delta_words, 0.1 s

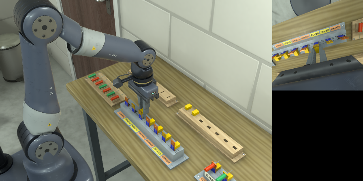R -6 749 833, 0 100 0, -57 0 82, 14. Base. Camera 827, -3 62 78, 100 4 0

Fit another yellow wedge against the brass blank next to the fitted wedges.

R down 10 close 14 B500500500
